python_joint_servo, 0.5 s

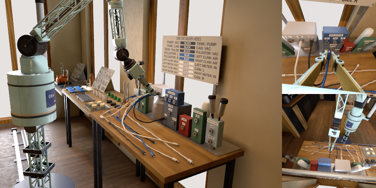R joints 0 46 128 -29 -34 4, 824 93 267, 59 27 -76, 44 -90 1, 14. Torso joints 335. Base. Camera 947 -1480 639, -12 96 -24, 99 13 2
arm.servo_j([-0.001, 0.794, 2.228, -0.505, -0.599, 0.070])
arm.gripper.move(0.014)
torso.move(0.335)
base.move(0.000, 0.000, 0.000)

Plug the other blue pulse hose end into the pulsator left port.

arm.servo_j([0.051, 0.899, 2.116, -0.796, -0.690, 0.118])
arm.gripper.move(0.000)
